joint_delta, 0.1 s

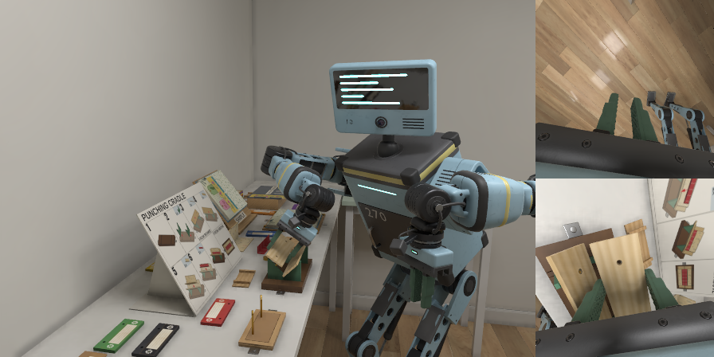R joints 132 6 -104 95 77 -100 43, 525 -38 92, 40 -39 -83, 59 -59 56, 57. L joints -22 113 54 95 105 -90 14, 490 451 139, 0 0 -100, -17 -99 0, 20. Torso joints 378. Base. Camera 1199 1001 562, -51 -84 -19, -85 52 -1

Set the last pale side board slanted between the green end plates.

R498498498499498500500490 B500500500
